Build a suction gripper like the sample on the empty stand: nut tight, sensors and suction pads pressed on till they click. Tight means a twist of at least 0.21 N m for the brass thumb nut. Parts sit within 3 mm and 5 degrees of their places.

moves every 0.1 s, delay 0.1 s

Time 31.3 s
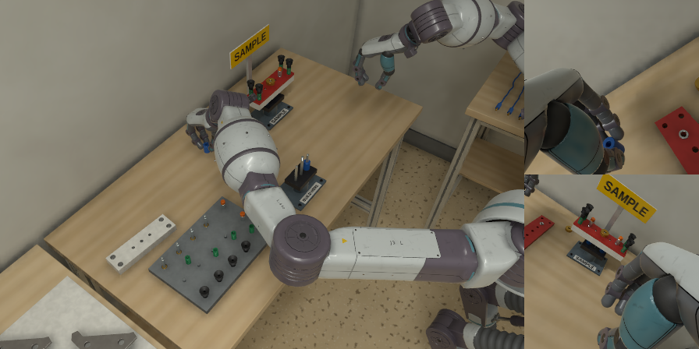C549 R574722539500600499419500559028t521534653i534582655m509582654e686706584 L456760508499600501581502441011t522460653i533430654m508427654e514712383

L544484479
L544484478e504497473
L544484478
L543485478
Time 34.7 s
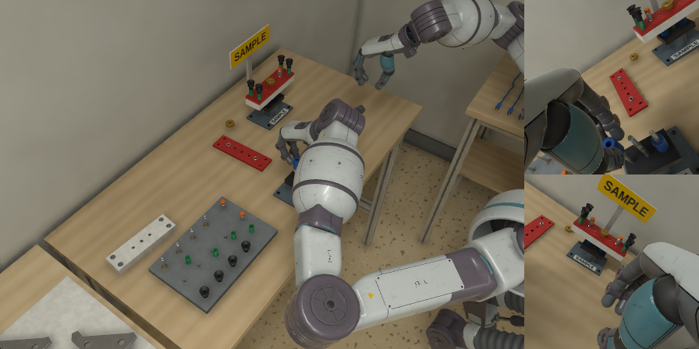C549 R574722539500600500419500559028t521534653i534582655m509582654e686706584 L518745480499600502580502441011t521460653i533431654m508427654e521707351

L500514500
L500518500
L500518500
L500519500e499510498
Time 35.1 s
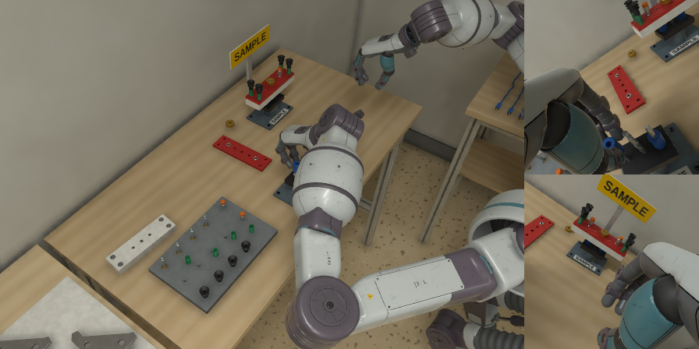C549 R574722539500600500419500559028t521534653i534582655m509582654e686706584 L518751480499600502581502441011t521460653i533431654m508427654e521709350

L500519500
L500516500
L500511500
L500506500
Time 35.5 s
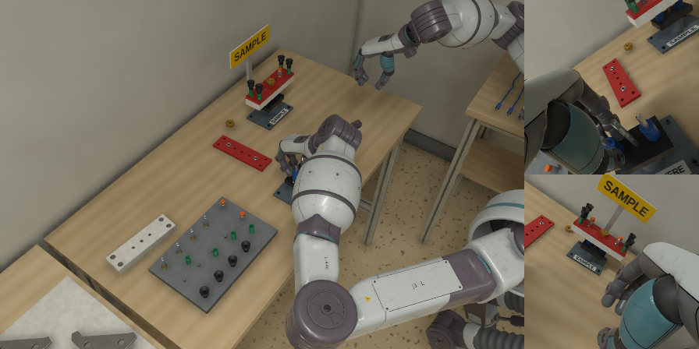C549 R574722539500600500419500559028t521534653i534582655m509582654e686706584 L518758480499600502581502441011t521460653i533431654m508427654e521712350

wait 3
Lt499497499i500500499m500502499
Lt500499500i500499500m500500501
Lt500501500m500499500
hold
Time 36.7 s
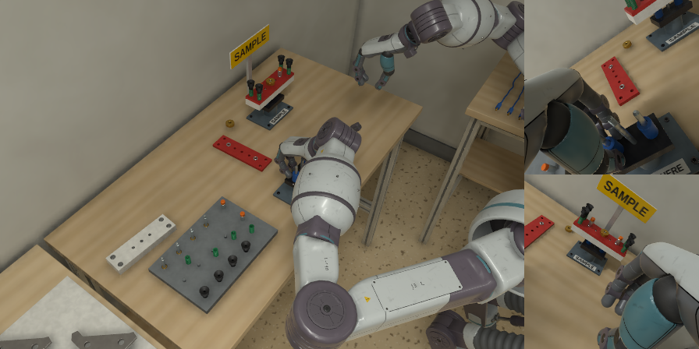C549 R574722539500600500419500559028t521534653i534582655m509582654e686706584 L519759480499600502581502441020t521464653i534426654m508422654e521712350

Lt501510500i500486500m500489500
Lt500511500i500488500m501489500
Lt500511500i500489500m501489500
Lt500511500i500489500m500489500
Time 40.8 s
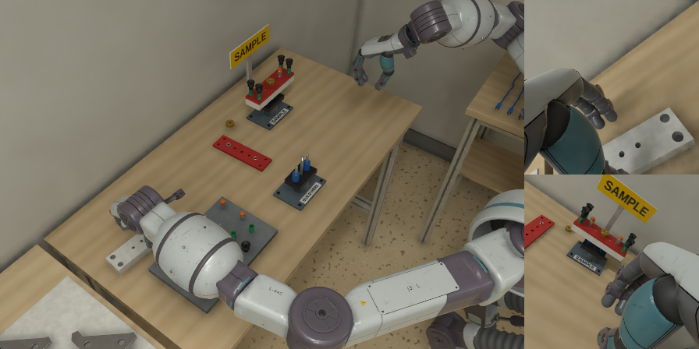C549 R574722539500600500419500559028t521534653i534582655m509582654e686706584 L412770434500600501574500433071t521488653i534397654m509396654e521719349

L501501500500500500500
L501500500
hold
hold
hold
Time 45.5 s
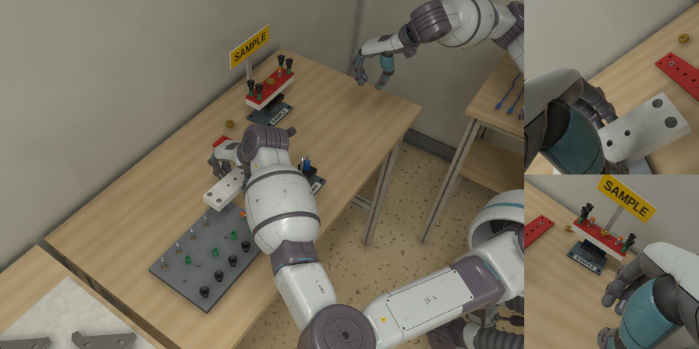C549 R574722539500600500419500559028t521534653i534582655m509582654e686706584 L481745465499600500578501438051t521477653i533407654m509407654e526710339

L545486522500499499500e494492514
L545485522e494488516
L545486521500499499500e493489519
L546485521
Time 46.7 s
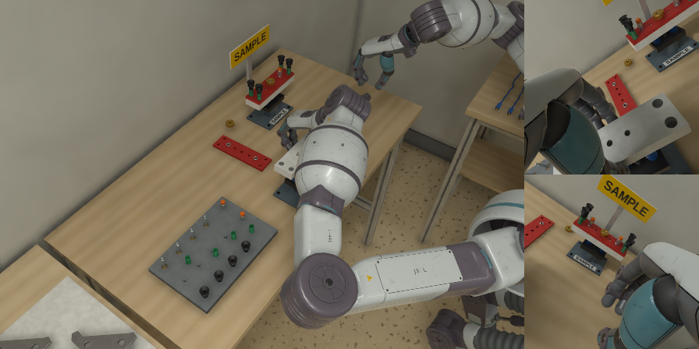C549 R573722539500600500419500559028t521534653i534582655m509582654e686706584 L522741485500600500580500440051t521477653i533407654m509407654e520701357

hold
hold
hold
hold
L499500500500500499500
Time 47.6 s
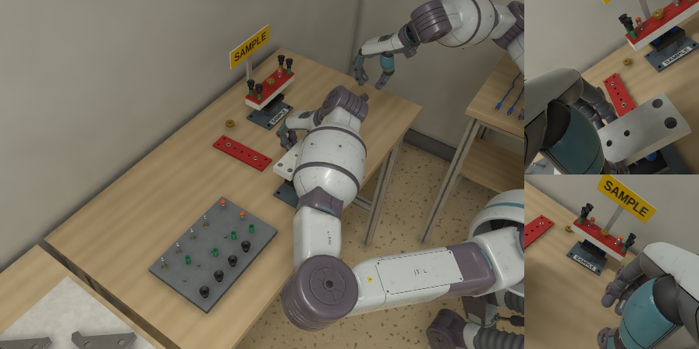C549 R574722539500600500419500559028t521534653i534582655m509582654e686706584 L522742485502600501580499440050t520477653i534407654m509406655e520702357

L500504500
L500504500
L500505500
L500505500t503477495
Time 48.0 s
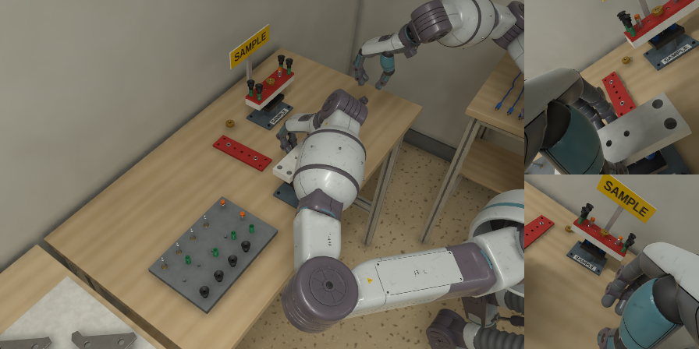C549 R574722539500600500419500559028t521534653i534582655m509582654e686706584 L522744485502600501580499440050t520477653i534407654m509406655e520702356

L500505500
L500504500
L500504500
hold
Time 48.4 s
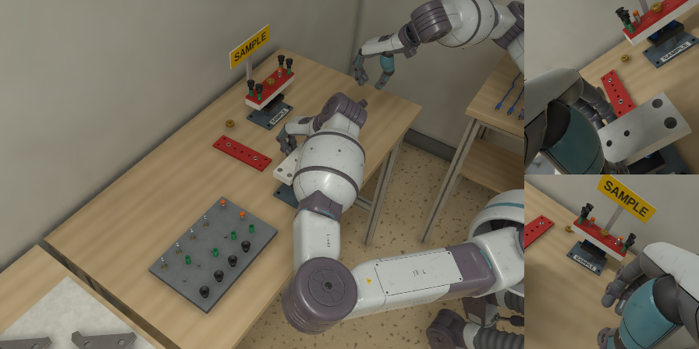C549 R574722539500600500419500559028t521534653i534582655m509582654e686706584 L522746485502600501580499440050t521477653i534407654m509407655e520703356

hold
hold
hold
L500507500
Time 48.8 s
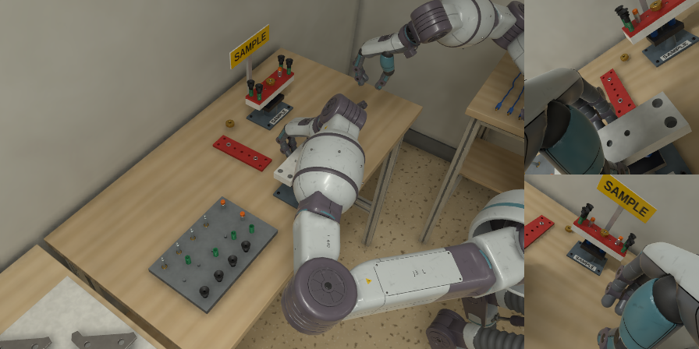C549 R574722539500600500419500559028t521534653i534582655m509582654e686706584 L522747485502600501580499440051t521478653i534407654m509407655e520703356

L500514500e499508500
L500516500
L499513500
L500507500
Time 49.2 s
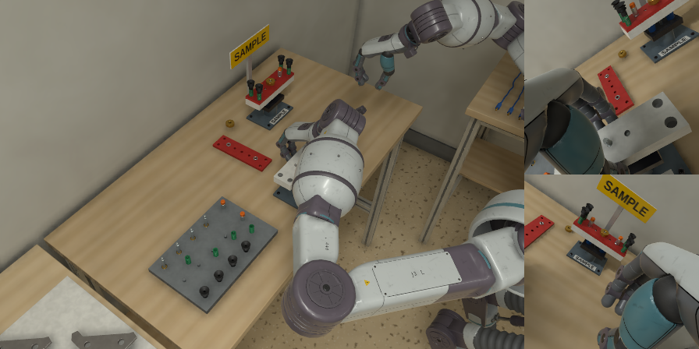C549 R574722539500600500419500559028t521534653i534582655m509582654e686706584 L522753485502600501580499440051t521478653i534407654m509407655e520706356

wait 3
L499501500t501488498i499506499m500505498
Lt500499500i500500501m500501500
Lt500501500i500499500m500499500
Li500499500
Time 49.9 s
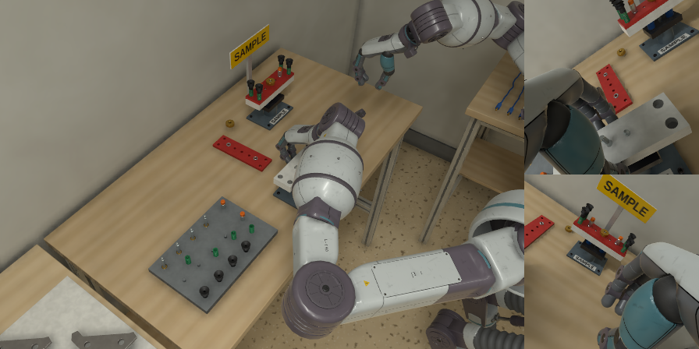C549 R574722539500600500419500559028t521534653i534582655m509582654e686706584 L522754485502600501580499440054t521480653i534406655m509406654e520706356

Li500499499m500499500
Lt500501500i500499500m500499500
Lt500504500i500495500m500495500
Lt500508500i500492500m500492500
Li500493500m500493500
Lt500504500
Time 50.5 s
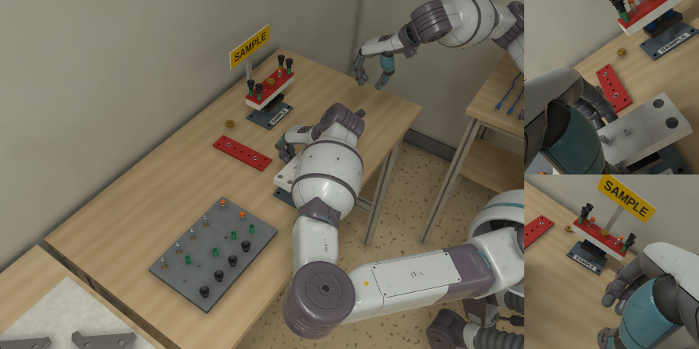C549 R574722539500600500419500559028t521534653i534582655m509582654e686706584 L522754485502600501580499440066t521486653i534400654m509399654e520706356

Lt500501500
hold
Lt500499500
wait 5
L500496500
L500490500
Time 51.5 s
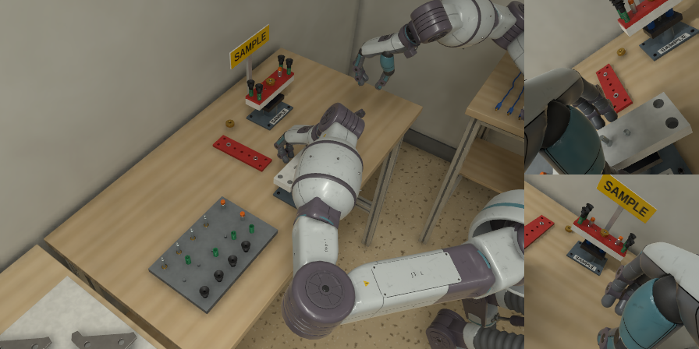C549 R574722539500600500419500559028t521534653i534582655m509582654e686706584 L522753485502600501580499440070t521487653i534397655m509397654e520706356

L500482500
L500474500
L500473500e501491504
L501478500e500495503
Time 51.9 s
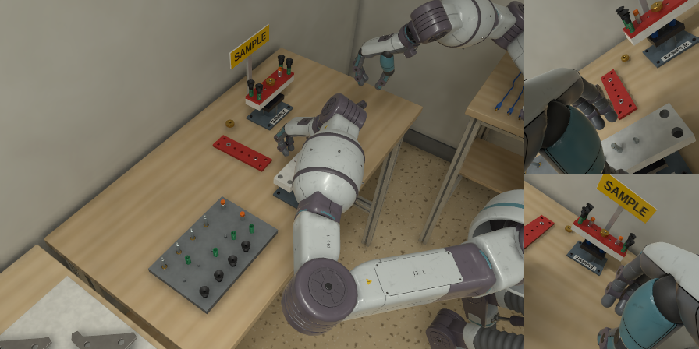C549 R574722539500600500419500559028t521534653i534582655m509582654e686706584 L522744485502600501580499440070t521487653i534397655m509397654e520702356

L500487500
hold
L499499500
hold
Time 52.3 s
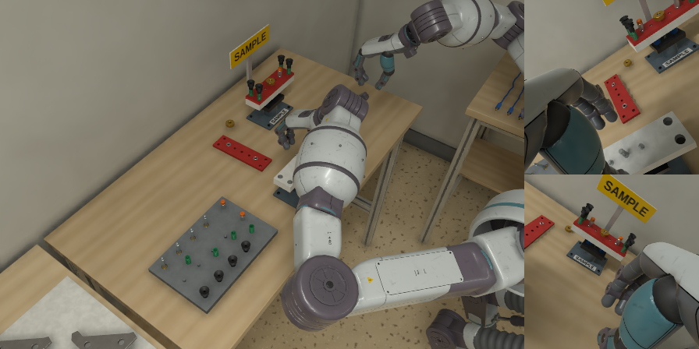C549 R574722539500600500419500559028t521534653i534582655m509582654e686706584 L522740485502600501580499440070t521487653i534397655m509397654e520701357

hold
Lt500501500i499498500m500501500
Lt500506501i497491501m499512497
Lt500516501i493482501m498536476
Lt501518500i492482500m499544453
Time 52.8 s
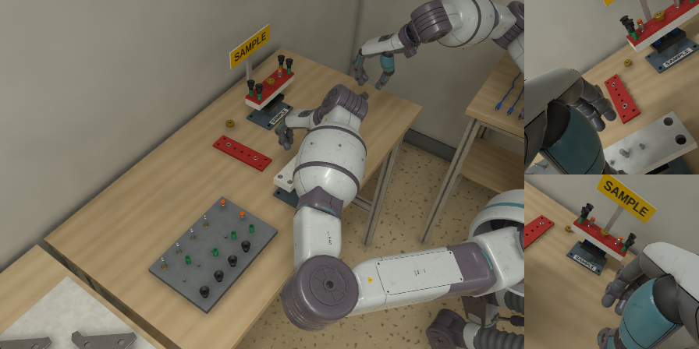C549 R574722539500600500419500559028t521534653i534582655m509582654e686706584 L522740485502600501580499440074t521495654i530387656m508415647e520701357

Lt501519498i493487498m500532450
Li495492497m501512469
Li497495498m501503488
Lm501500493
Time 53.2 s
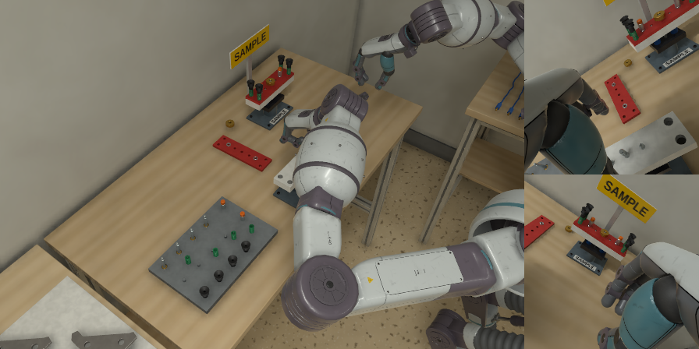C549 R574722539500600500419500559028t521534653i534582655m509582654e686706584 L522740485502600501580499440082t522513652i522375654m508446598e520701357

hold
hold
L500495500t500497501i500504502
L499490499t500494501i500508502
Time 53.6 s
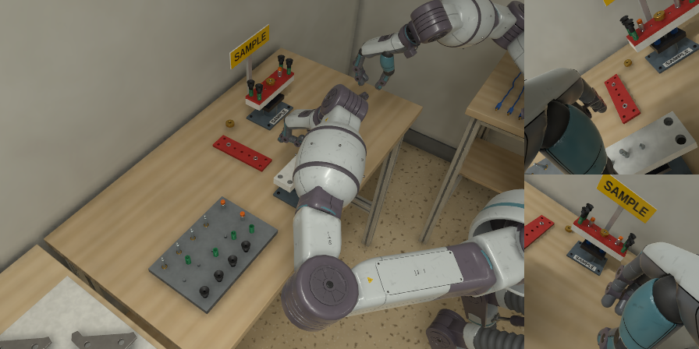C549 R574722539500600500419500559028t521534653i534582655m509582654e686706584 L522739485502600501580499440084t522513652i522372653m509446593e520701357

L492491495t500491501i500510501
L483497490t499490500i499510500
L475503487500499501500t499490500i499510500
L472507485501499501500t500490500i500510500
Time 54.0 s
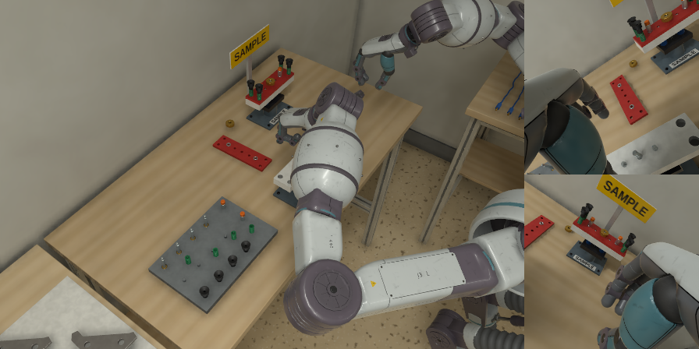C549 R574722539500600500419500559028t521534653i534582655m509582654e686706584 L515738481501600501580500440065t521500653i521386654m509446593e521701353

L471510484501500501500t500489500i500510500e505515480
L471511483t500489500i500511500
L471511484501500501500t500489500i500511500
L471510484501500502500t500490500i500511500
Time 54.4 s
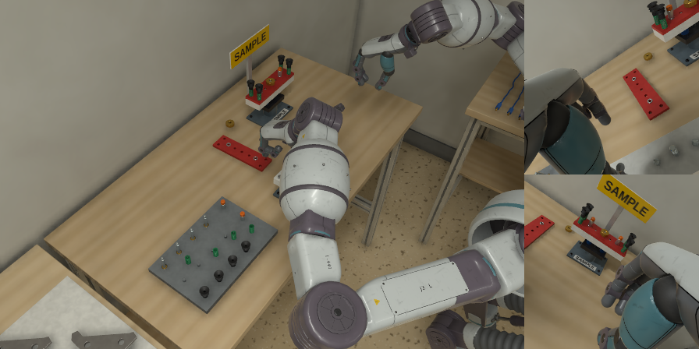C549 R574722539500600500419500559028t521534653i534582655m509582654e686706584 L503742474500600502580501440044t521487653i521399655m509446593e524707344

L471511484t500490500i501511500
L471511484501500502500t500491500i501510500
L470510484t500491500i501511500
L471511483t500491500i501511500
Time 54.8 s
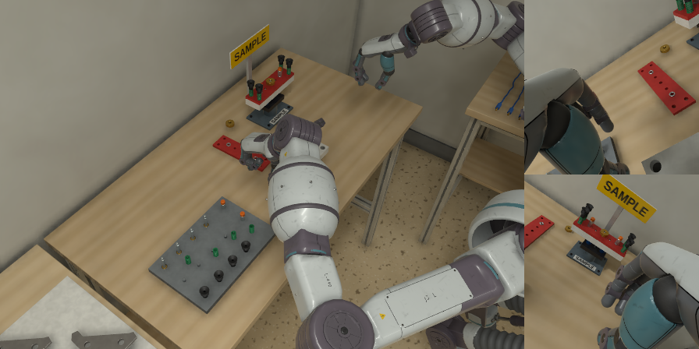C549 R574722539500600500419500559028t521534653i534582655m509582654e686706584 L490747467498600503580503440026t521476653i522413655m509446593e527710338

L471511484501499501500t500490500i501506500
L471511484501500502500t500490500i500504500e505510488
L471511484501500502500t500499500i500502500e505510489
L471511484t501493498i502511498m500500497e505507490
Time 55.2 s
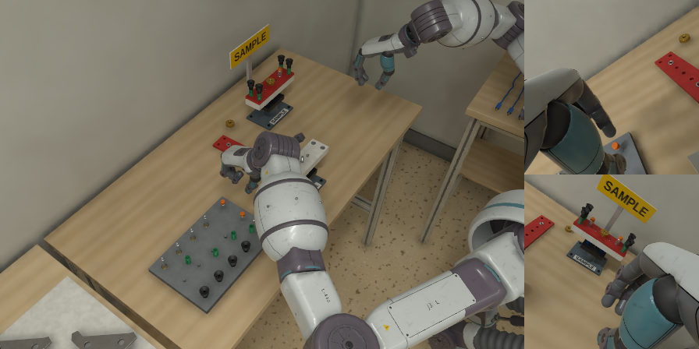C549 R574722539500600500419500559028t521534653i534582655m509582654e686706584 L477751460496600504580505440012t521465653i523420655m509446593e529714333

L471510484501500501500t500499500i500502500m499500500e505506490
L471510484501500502500t500499500
L471511484t501492498i501506498m500500499
L472511484t499500500i500498500m500500501
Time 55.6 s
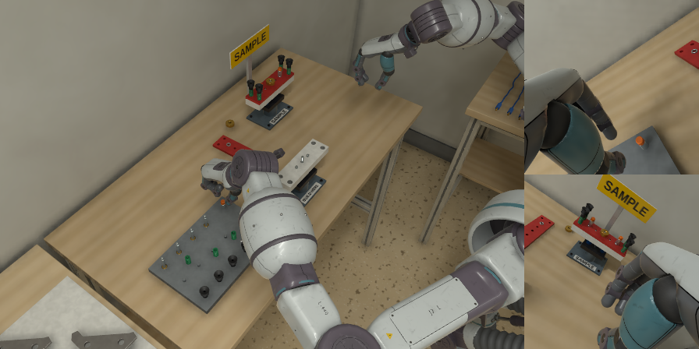C549 R574722539500600500419500559028t521534653i534582655m509582654e686706584 L464756453495600505580507440007t522462653i524425654m508446592e531716330

L475511486501499501500t500499500i500499500m500500501
L479510488501499502500t500495499i500504499m500500498
L486510493t501487496i502513496m500501496
L493509496t501487496i502513496
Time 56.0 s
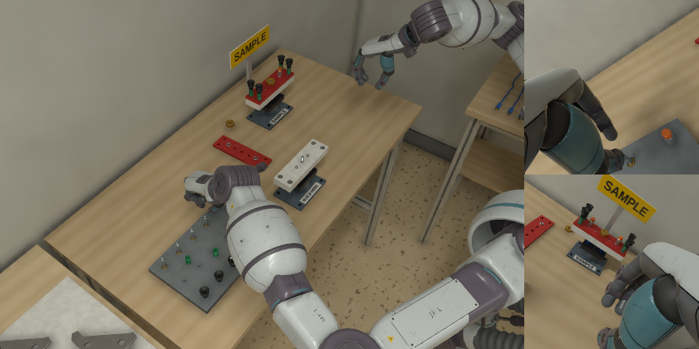C549 R574722539500600500419500559028t521534653i534582655m509582654e686706584 L455761448493600506580509441000t522455651i525431652m508446590e531717328

L498506499t499507502i498491502m500500503
Li498487504m500500503
Lt499509503i498489503m500499503
hold
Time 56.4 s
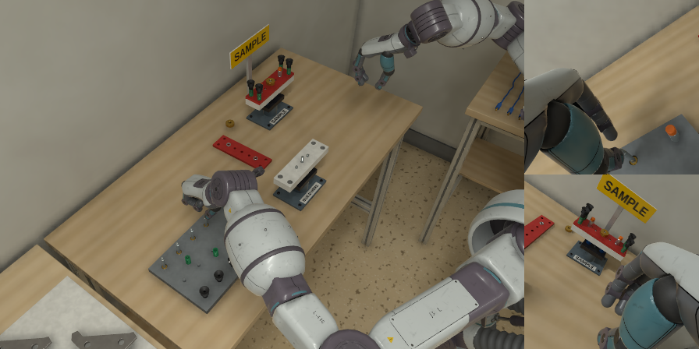C549 R574722539500600500419500559028t521534653i534582655m509582654e686706584 L455762448493600506580509441006t521461653i524423655m508446593e532717328

hold
L501509500
L502518500501501500500
L502520500
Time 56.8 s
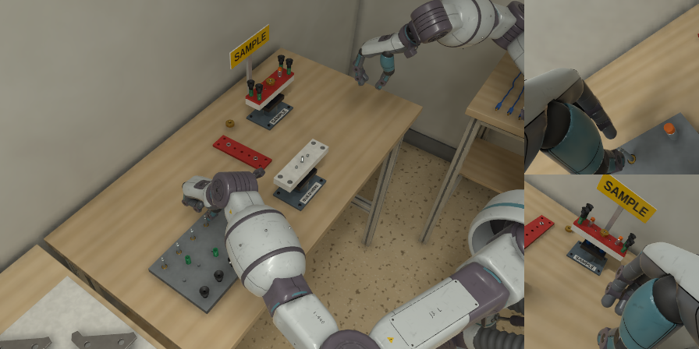C549 R574722539500600500419500559028t521534653i534582655m509582654e686706584 L455766448493600506580510441008t521462653i523422655m508446593e532718328

L501516499
L501509500
L500503500
hold
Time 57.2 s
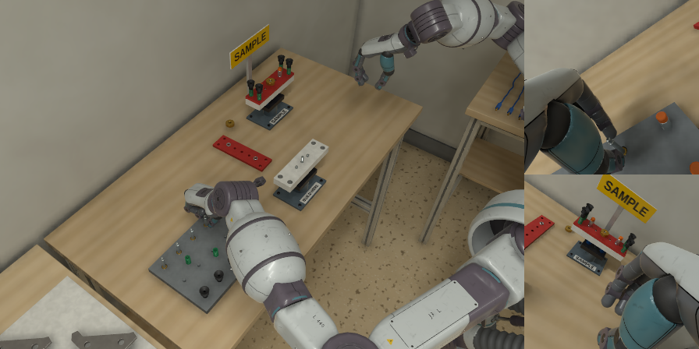C549 R574722539500600500419500559028t521534653i534582655m509582654e686706584 L456770448493600507580510441008t521462653i523422655m508446593e532718327

hold
Lt500497500i500501500
Lt500494500i500504500
hold
Lt500495500i500504500
Lt500496500i500504500
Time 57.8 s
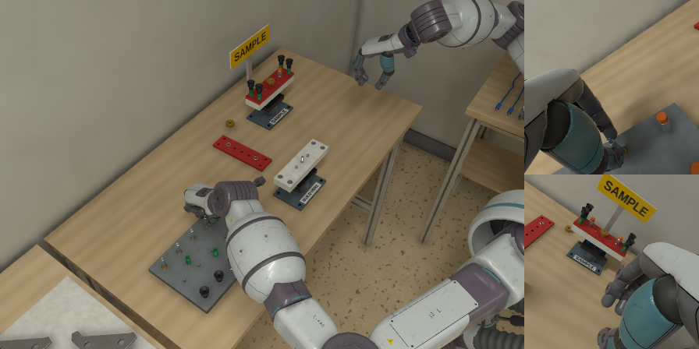C549 R574722539500600500419500559028t521534653i534582655m509582654e686706584 L456770448493600507580510441001t521457653i524425655m508446593e532718327

Lt500496500i500504500
Lt500496500i501505500
Lt500499499i500502499
Lt501495498i501505498m500500498
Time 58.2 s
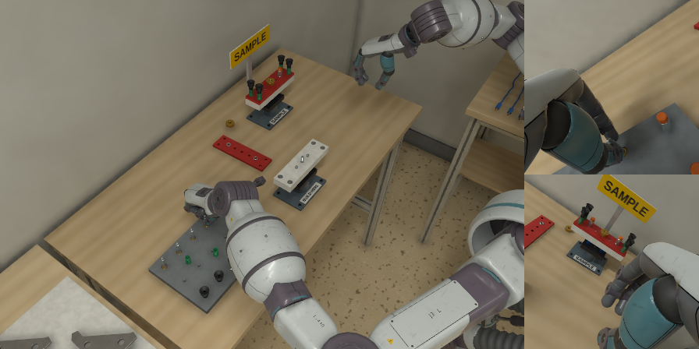C549 R574722539500600500419500559028t521534653i534582655m509582654e686706584 L456770448493600507580510441000t521454654i524429655m508446593e532718327

Lt501492497i501507497m500501496
hold
Lm500500496
Lm500500496
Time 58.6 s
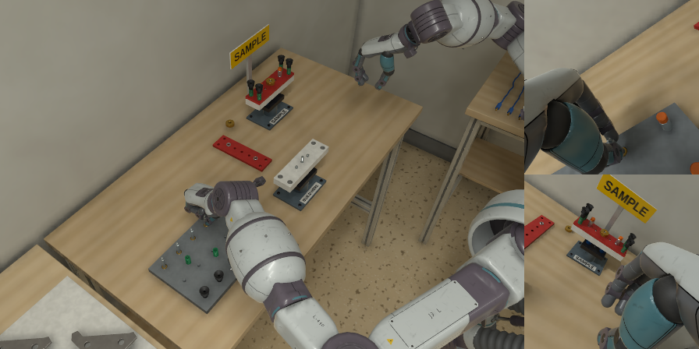C549 R574722539500600500419500559028t521534653i534582655m509582654e686706584 L456770448493600507580510441000t521453653i524429654m508446590e532718327

Lm500500496
Lm500500496
L500499500
L500493500m500500496
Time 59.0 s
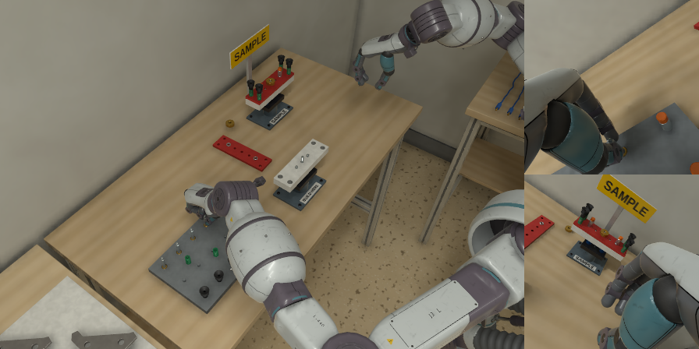C549 R574722539500600500419500559028t521534653i534582655m509582654e686706584 L456770448493600507580510441000t521453653i524429654m508446584e532718327

L502486501
L508479504m500500496
L517475507
L528472512m500499498
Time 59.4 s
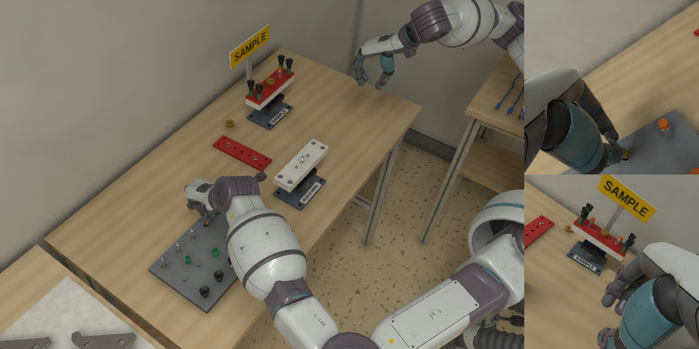C549 R574722539500600500419500559028t521534653i534582655m509582654e686706584 L458763449493599507580510441000t521453653i524429654m509446580e532717327

L538473516e498497503
L543473519e496496506
L543475519e495495508
L543475519
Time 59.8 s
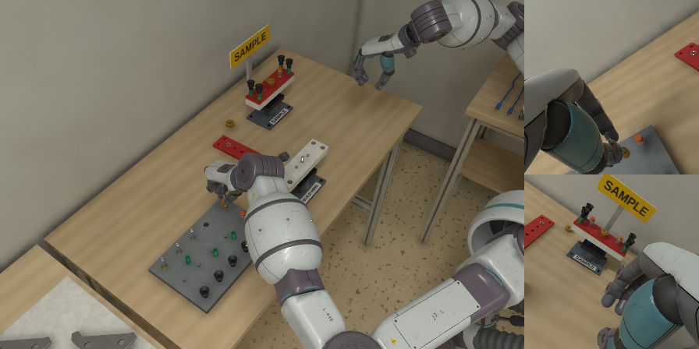C549 R574722539500600500419500559028t521534653i534582655m509582654e686706584 L474751456492599507580510441000t521453653i524429654m509445579e531715329

L543476519
L543475519
L543476519
L543479519
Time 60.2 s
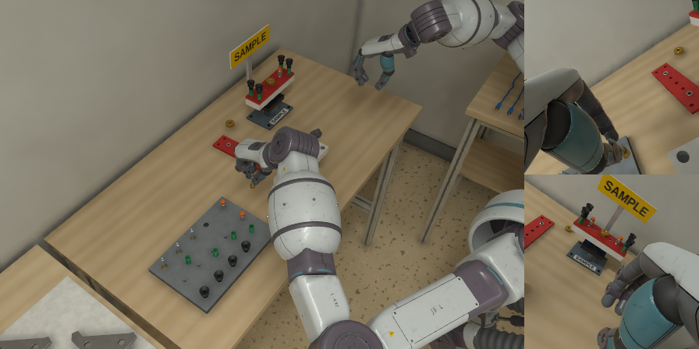C549 R574722539500600500419500559028t521534653i534582655m509582654e686706584 L493741464492599507580510441000t521453653i524429654m509445579e529710334

L540485518e491491520
L526500512e494497513
L510514505
L501513501
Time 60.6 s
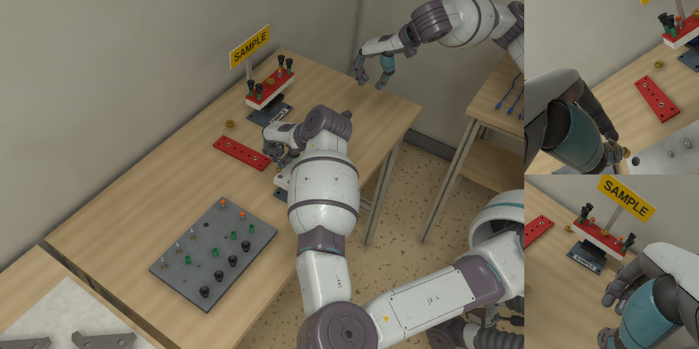C549 R574722539500600499419500559028t521534653i534582655m509582654e686706584 L507738471493599507580510440000t521453653i524429654m509445579e527708338

hold
hold
hold
hold
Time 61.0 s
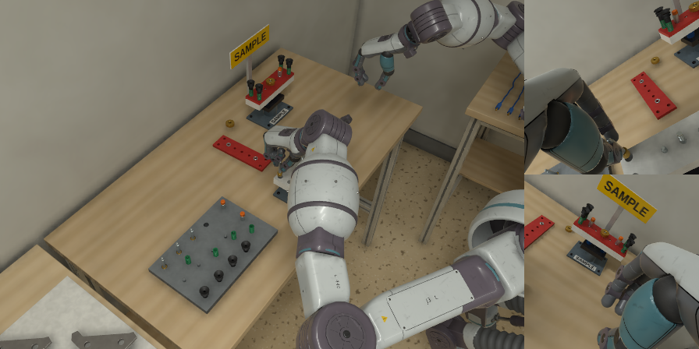C549 R574722539500600500419500559028t521534653i534582655m509582654e686706584 L506740471493600507580509440000t521453653i524429654m509445579e527708338

hold
L500502499
L501504498499500500500
hold
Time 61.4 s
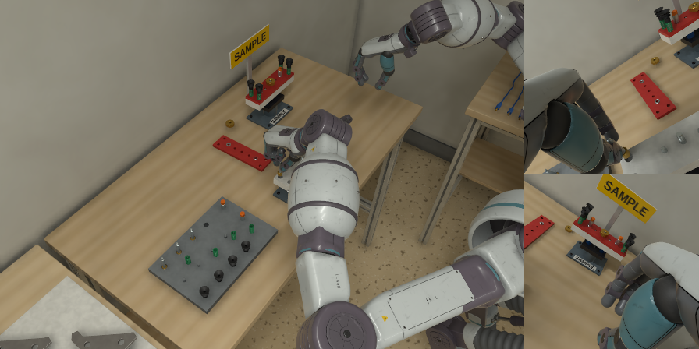C549 R574722539500600500419500559028t521534653i534582655m509582654e686706584 L506741470493600506580509440000t521453653i524429654m509445579e527709338

L500502500
L500502500
L500502500
L500502500
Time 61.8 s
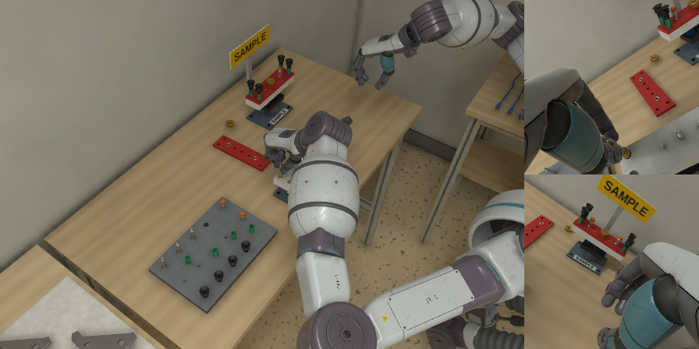C549 R574722539500600500419500559028t521534653i534582655m509582654e686706584 L507742470493600506580509440000t521453653i524429654m509445579e527709338

L500502500
L500502500
hold
hold
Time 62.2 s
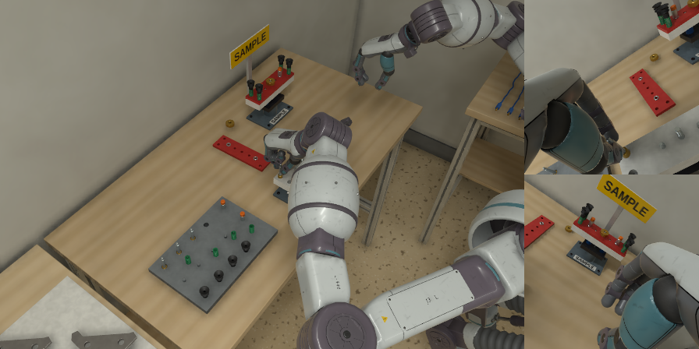C549 R574722539500600500419500559028t521534653i534582655m509582654e686706584 L507743470493600506580509440000t521453653i524429654m509445579e527709338

hold
L501501500
L501503500
L500505500
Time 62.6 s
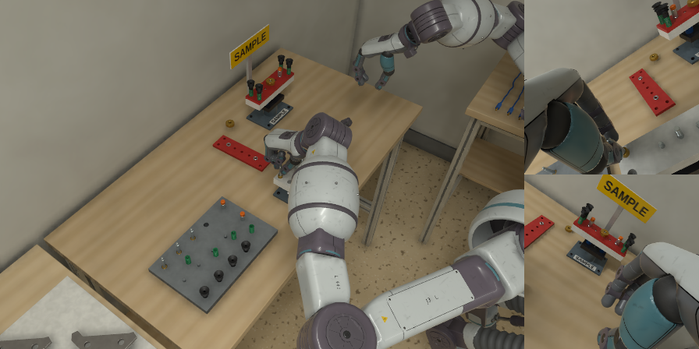C549 R574722539500600500419500559028t521534653i534582655m509582654e686706584 L507743470493600506580509440000t521453653i524429654m509445579e527709338

L500506500
L500505500
hold
hold
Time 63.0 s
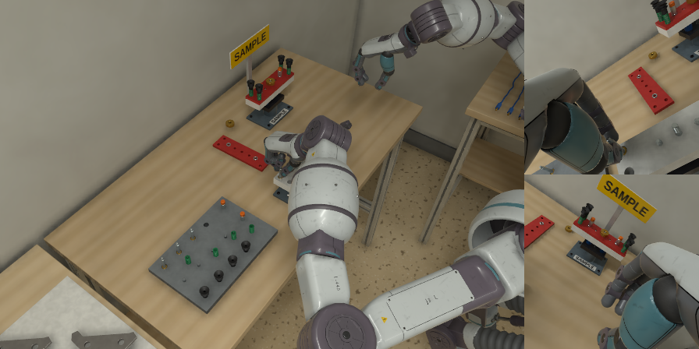C549 R574722539500600500419500559028t521534653i534582655m509582654e686706584 L507745470493600506580509440000t521453653i524429654m509445579e527710338

R506500508 Lt501494499i501505499
R512500517 Lt500498500i500502500
R520500527 Lt500501500i500500499
R524501533e538506505 Li500500499
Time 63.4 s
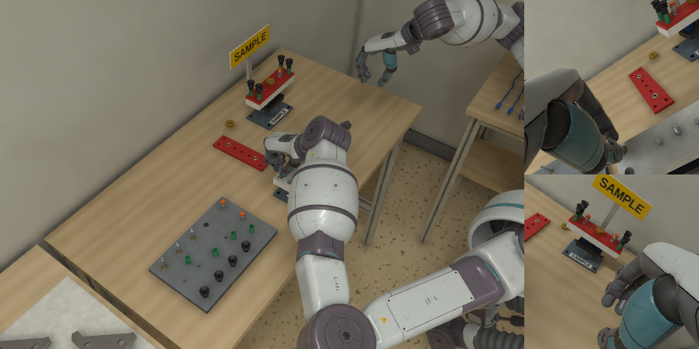C549 R578722545500600500419500559028t521534653i534582655m509582654e693708585 L507745470493600506580509440000t521454653i524429655m509445579e527710338

R522500530e534503503 Lt500501500i500499500
R516499521 Li500499500
R507500510 Lt500503500i499497500
R501500503 L499498500t500506500i499495500m500500502
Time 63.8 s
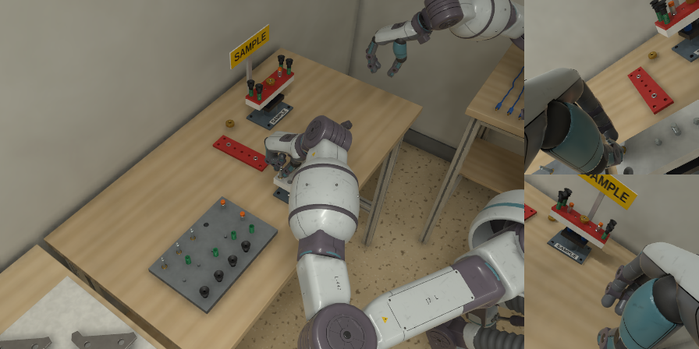C549 R586722555500600499419500559028t521534653i534582655m509582654e704709586 L507745470493600506580509440000t521455653i524427654m509445579e527710338

L500491500m500500505
L499482499t500504500m500503507
L490477495m500501508
L479480489
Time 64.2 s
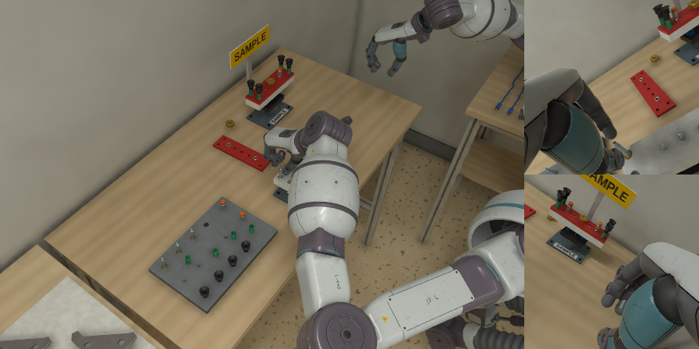C549 R586722555500600500419500559028t521534653i534582655m509582654e704709586 L505739469493600506580509440006t521461653i523422655m509447586e527708338

L468494482m500499505
L461510478
L459518477m500500503
L459519478m500499502
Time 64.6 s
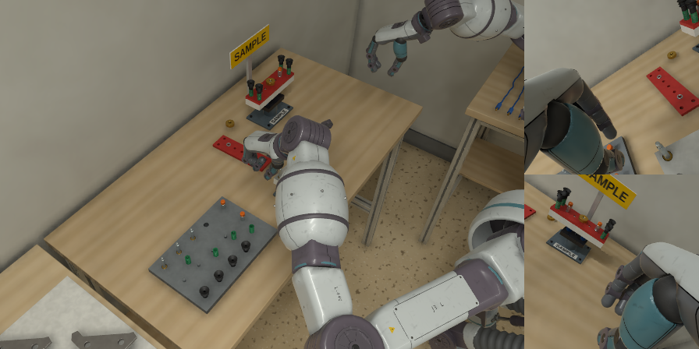C549 R585722555500600500419500559028t521534653i534582655m509582654e704710586 L490740461493600506580509440007t521461653i523422655m509446591e530711331

L460519478
L460519478
L459519477
L459518477e504510491
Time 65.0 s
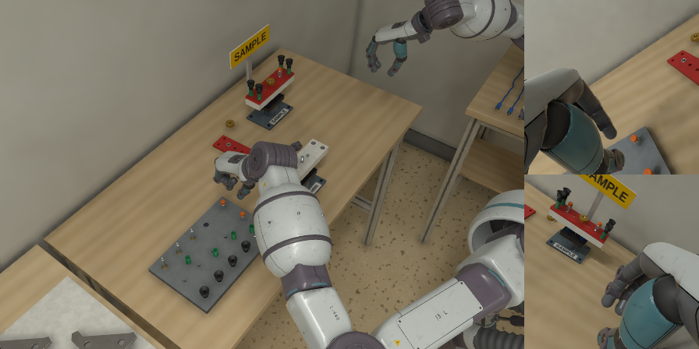C549 R586722555500600500419500559028t521534653i534582655m509582654e704709586 L472748451494600506580509440007t521461653i523422655m509445592e533715326

L460518478
L460519478
L461518479
L465518480
